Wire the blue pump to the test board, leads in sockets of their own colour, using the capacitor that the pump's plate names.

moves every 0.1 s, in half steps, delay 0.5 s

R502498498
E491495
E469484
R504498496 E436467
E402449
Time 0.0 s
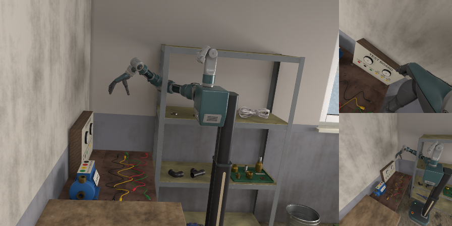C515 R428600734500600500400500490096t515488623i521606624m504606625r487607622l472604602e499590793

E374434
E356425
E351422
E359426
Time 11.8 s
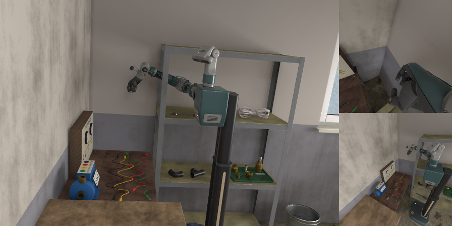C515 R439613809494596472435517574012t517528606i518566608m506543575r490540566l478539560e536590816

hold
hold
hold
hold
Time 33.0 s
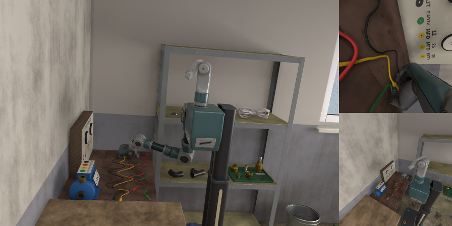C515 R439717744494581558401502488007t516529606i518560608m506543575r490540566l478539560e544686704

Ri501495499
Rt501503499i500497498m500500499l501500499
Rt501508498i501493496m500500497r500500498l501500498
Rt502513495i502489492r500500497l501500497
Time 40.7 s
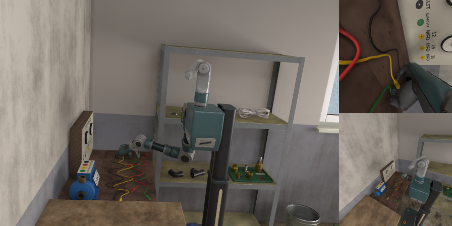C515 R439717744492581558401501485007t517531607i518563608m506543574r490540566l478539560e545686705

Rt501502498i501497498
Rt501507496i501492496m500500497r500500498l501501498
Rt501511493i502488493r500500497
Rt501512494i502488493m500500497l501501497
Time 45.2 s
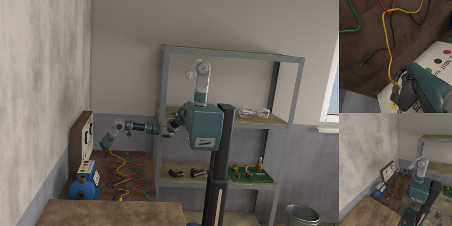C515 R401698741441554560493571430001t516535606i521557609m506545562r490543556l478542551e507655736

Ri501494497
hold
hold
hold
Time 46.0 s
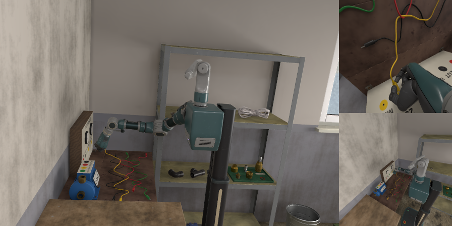C515 R393698740435553555509576436002t519533607i518556608m506545562r490543556l478542551e500653733

R486498496501498496500t499507497i501494497
R493498498
R493496496
R492498494
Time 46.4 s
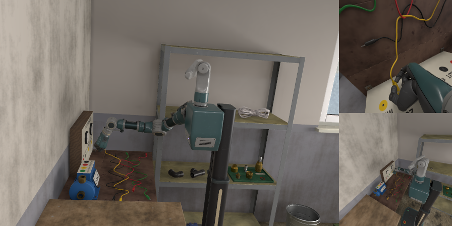C515 R390699740436556553515576437002t519533607i518556608m506545562r490543556l478542551e495651730

R492494494
R494496495
Rt499508496i501492496
Rt499510495i502491495
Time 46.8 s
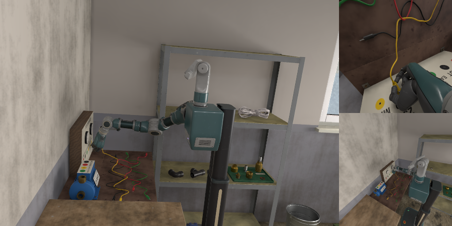C515 R388699740437558552517576437002t519534607i518557608m506545562r490543556l478542551e492650727

R499496496t499511494i502490494
Rt500512493i503489493
Rt500513493i503488493
R500494494
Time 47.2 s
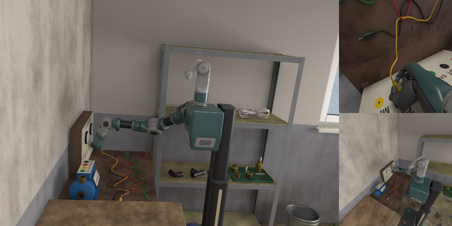C515 R387699740437558552517576437002t519534607i518557608m506545562r490543556l478542551e490650726

R501496491
hold
hold
R495496497
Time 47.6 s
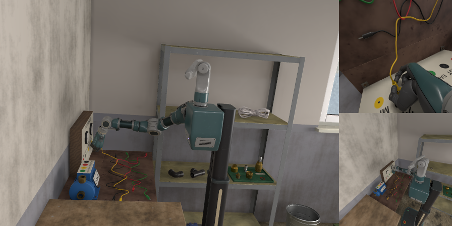C515 R386698740437557552517576437002t520533607i523556608m506545562r490543556l478542551e490650726

hold
R493494496
hold
R492494494
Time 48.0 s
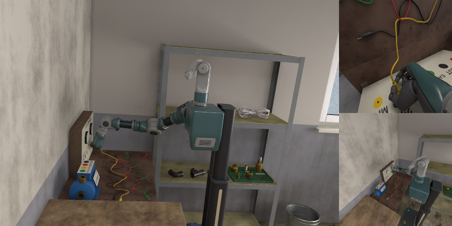C515 R387698739437558552517576437002t520533607i519556608m506545562r490543556l478542551e490650726

R494496495t498514492
hold
hold
R495494497499492509500
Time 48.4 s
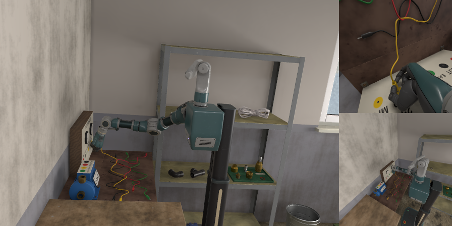C515 R386698739437558552518576437002t520533607i519556608m506545562r490543556l478542551e489649726

R493494498498484513500
R489494499499480517500
R487494498499482517500
R486494496498484515500
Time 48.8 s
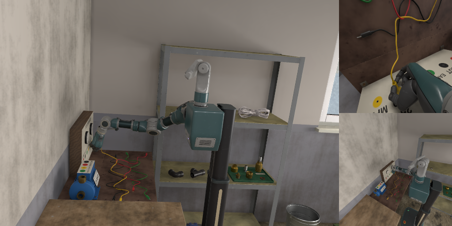C515 R385698739437558552518576437002t520533607i519556608m506545562r490543556l478542551e489649725

R481492493500488513500
R482492495
R482492495
R486492494499498502500
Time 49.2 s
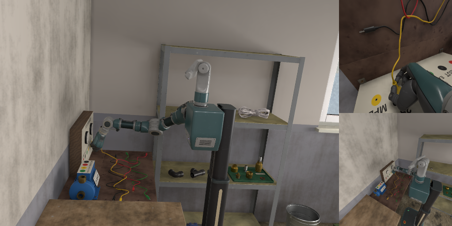C515 R385698739428553545518577438002t520534606i519557608m506545562r490543556l478542551e492651728

Rt497512494
hold
hold
R496494495
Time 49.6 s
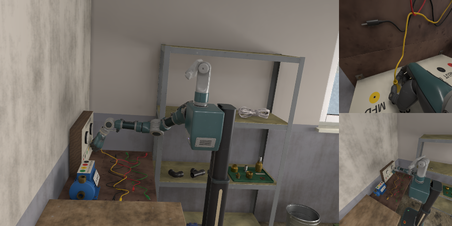C515 R383698739422549540517577439002t520534606i519557608m506545562r490543556l478542551e494651729

R503494495t498509496i502490495
R505494494t499503499i501496499
R505494494t500499500i500501500
Rt500499500i499502500
R503496497t500498500i499502499
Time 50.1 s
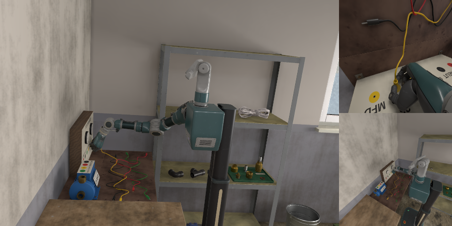C515 R383698739422549539518577439002t520534605i519557608m506545562r490543556l478542551e494651729

Rt500497501i500502500
R510498499t500495500i500504500
R532498501t499497500m500500501
R549498504t498500500i499504500m500499505r500499502l500500503
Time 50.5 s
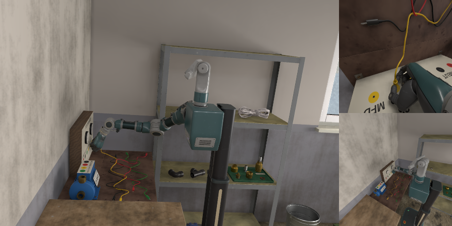C515 R383698738422548539517577439003t521534606i519557608m506545562r490543556l478542551e495652729

R539496503t498501500m500499506r500498506l500499504
Rt498501500m500500506r500498504l501497504
R501498498m500500506r500498506l501498505
Rt499500500m500499505r500499505l500500503
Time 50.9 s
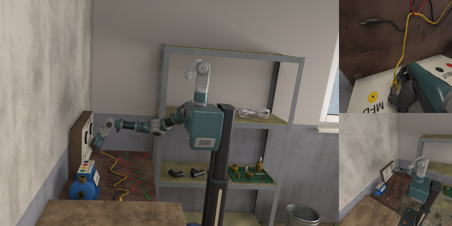C515 R384697738421548539517577439009t521529606i519561608m506545562r490543556l478542551e498652731

Rm500499504l500500503
R499500498
R495500497t499503500i500497499r500500502l501499502
R495500497t500505500i501494500m500500501r500500501
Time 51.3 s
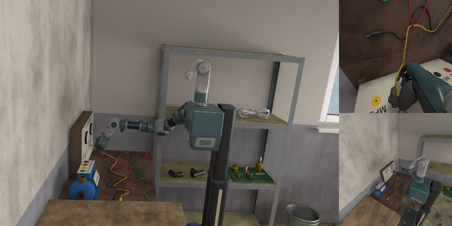C515 R390697739422548539517577439010t519530606i518564608m506544568r490541560l478540555e502652734

hold
Rt500503500i500495500
Ri501495500
Rt500501500i501495500
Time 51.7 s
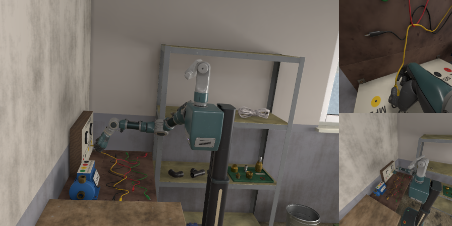C515 R389698739422548539517577439009t518530606i518565608m506543574r490540565l478539559e501653734

Rt500502500i501495500
Rt500503500i500495499
Rt500499500i500499499
Rt501504497i501494496m500500499r500500499l500500499
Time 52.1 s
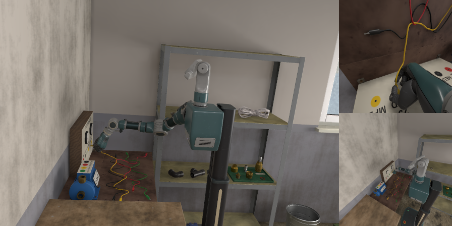C515 R389698739422548539517577439001t518535606i518558608m507543574r490540566l479539560e501652734

Rt501510495i502490494m500500497r500500497l500500497
Rt501513493i502488492l501500497
Rt501513493m500500497r500500497
Ri502488492m500500497r500500497l501501497
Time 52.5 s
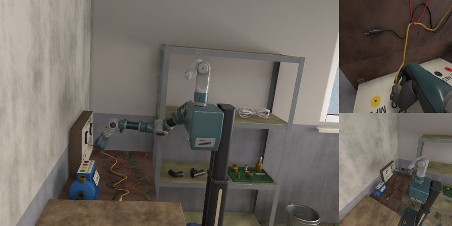C515 R389698739422548539517577439000t518536607i519554609m507543574r490540566l479539560e501652734

Rt501509495i501491495m500500497
Rt500506497i500494497m500500497r500500497
Rm500500497r500500497l500500498
R499498498m500500497l500500498
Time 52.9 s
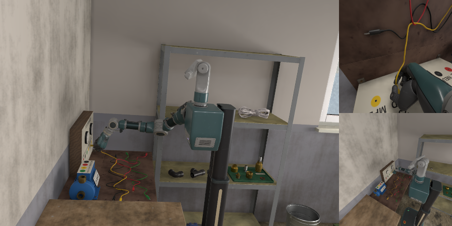C515 R389698739422548539517577439000t518536606i520553608m507543571r490540563l479539557e501652734

R496498499m500500497r500501497l500500498
R489498499i501494497m500500497l500501498
R485498498t501508497i502492496m500501498
R480496496t501509496i502491495m500501498r499501499
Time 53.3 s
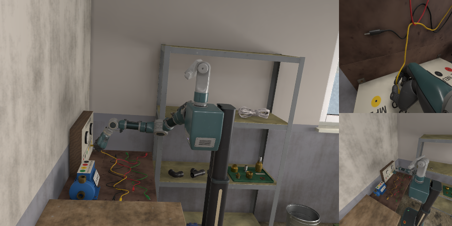C515 R389698739422548539517577439000t518536606i519553608m507544568r490540560l479540554e501652734

R477496494t500510496i501491495m500501499l500501499
R475496493t500510496i500490494r499502499
R471494494t500510496i502489494
R473494494
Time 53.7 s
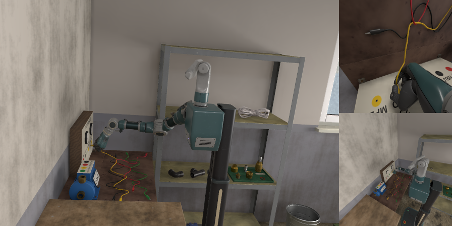C515 R388698739422549539517577439000t518537605i520552607m507544564r491541557l479541552e500652733

Ri502489495
hold
hold
hold
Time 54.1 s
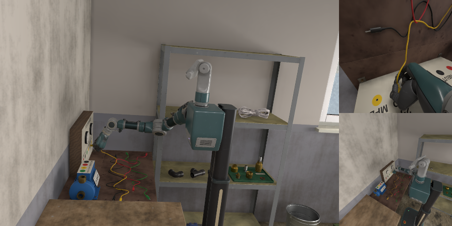C515 R387698740422549539518577439000t519539603i519552606m507545563r490542556l478542551e497652731

R494492494
R506492494
R506494494t499505499i501495498m500500502r500499502l500499501
Rt499497501i499505500m500499507r500499503l501498505
R500494494t498491502i498513501m500499507r500498508l501498508
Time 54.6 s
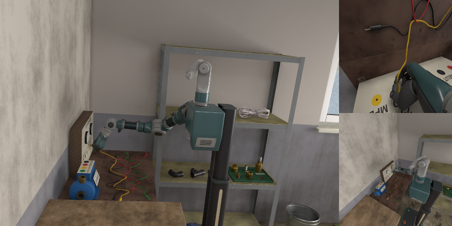C515 R386699740422549539518577439000t520539603i520552605m507545563r490543556l478542551e497652731

R500494494t498490502i498514500m500500506r500499505
Rt498491502i498511500m499500506
Rt498493502i499504500r500500502l500500502
Rt500498500
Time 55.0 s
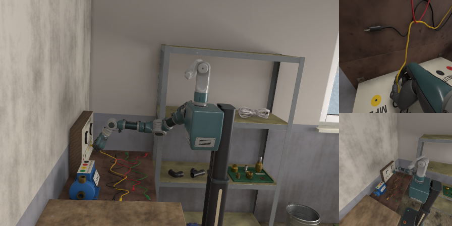C515 R387698739422548539517577439000t519538604i520552607m507545564r490542557l478541551e499652732

Rt500501500i500499501r500500502
Ri500499500r500500502
R503496497t500501500
hold
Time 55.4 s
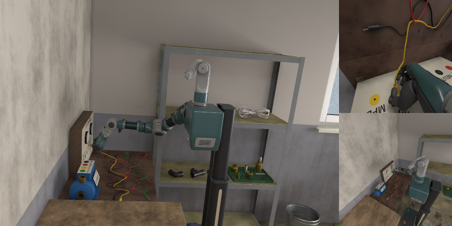C515 R386698738421548539517577439013t517527607i517567607m506544574r490541563l479539559e499652732

R503496497
R503498497
hold
Re497508490
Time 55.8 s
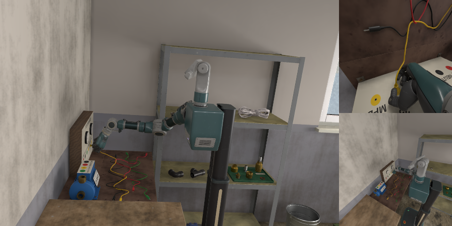C515 R387698739422548539517577439012t517528607i517567608m506543574r490541566l478539560e499652732

Re496522478
Re494532466
Re492536459
Re490534453
R503500497e487532452
Re486530448
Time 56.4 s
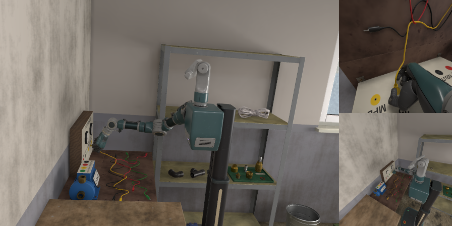C515 R387698739422548539517577439012t517528607i517567608m506543574r490541566l478539560e499654731

Re484526446
Re481522445
R503498497e481516451
Re487506471
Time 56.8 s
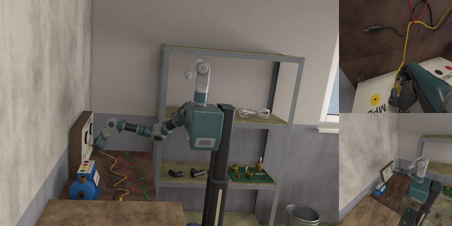C515 R387697739421548539517577439012t517528607i517567608m506543574r490541566l478539560e498660724

hold
hold
hold
R513492496
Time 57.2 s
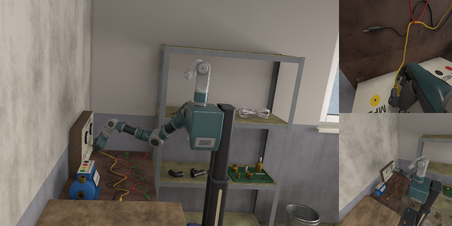C515 R387698739421548539517577439012t517528607i517567608m506543574r490541566l478539560e496666714

R525484492500502500500
R536480493495510504500
R537480497488518508500
R542486500482528510500
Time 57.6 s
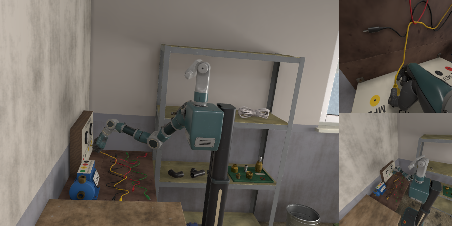C515 R387698739422548539517577439012t517528607i517567608m506543574r490541566l478539560e494667710

R545488503478534511500
R550490506475538514500e536534472
R551492510474542516500e534534467
R549496510474544516500e533532463
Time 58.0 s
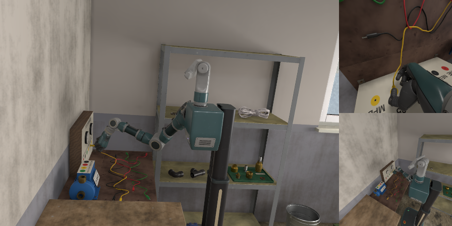C515 R392695738423548542513576436012t517528607i517567608m506543574r490541566l478539560e498669710

R548498513475544514500e528528462
R548500515473542514500e526524461
R547502517474542516500e526520461
R546506520474544516500e535518479
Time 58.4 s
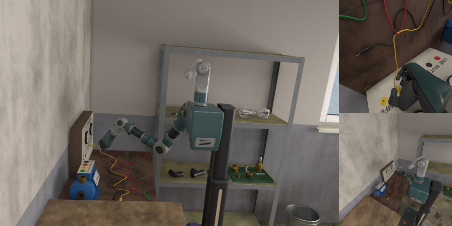C515 R403693740431549553485562423012t517528607i517567608m506543574r490541566l478539560e508678704

R546508520475544514500e543516497
R546508521473542514500e544514499
R546510521474542516500e542514494
R547514523474542516500e545512497
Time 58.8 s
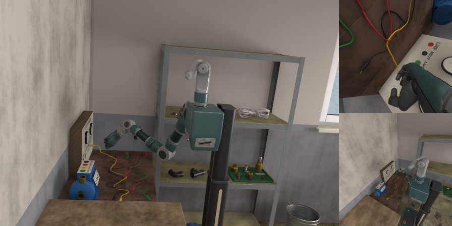C515 R413693744444554563455544422012t517528607i517567608m506543574r490541566l478539560e514683696

R549516525475542514500e549510504
R553520530475542514500e553508509
R556528533477540513500e558506514
R559538536485526511500e568502523
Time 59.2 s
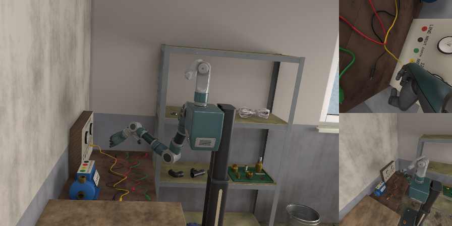C515 R423695749458562567429523433012t517528607i517567608m506543574r490541566l478539560e523686695

R559546536
R544550526
R526542515
R512524505
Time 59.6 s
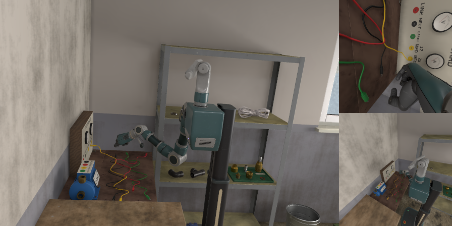C515 R432699754470569565412507452012t517528607i517567608m506543574r490541566l478539560e530688695

R504508499
hold
hold
R502498499499500498500
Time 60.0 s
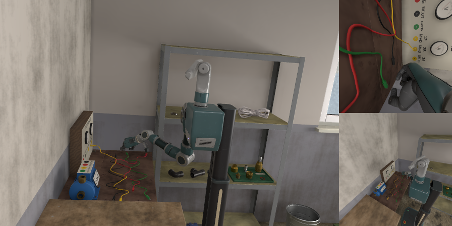C515 R443710761472571564409502459013t517528607i517567608m506543574r490541566l478539560e544688699

R499502498495500497500
R499506498490500495500
R498508499486502494500
R498508501486502494500
R498508501486502496500
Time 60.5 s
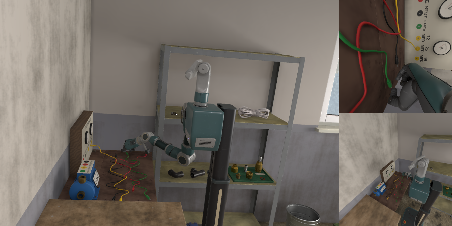C515 R443711761472571564409502459013t517528607i517567608m506543574r490541566l478539560e545688699

R499508498491500497500
R501508498495500497500
R501510498
R502510499
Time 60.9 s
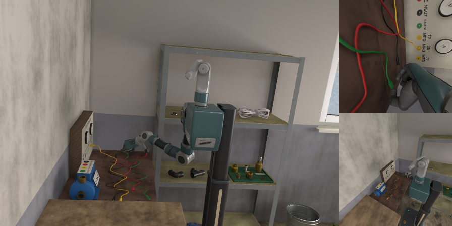C515 R442713761476577559409502459013t517528607i517567608m506543574r490541566l478539560e542687701

R501510498
R501510498
R501510498
R502512499e496500495
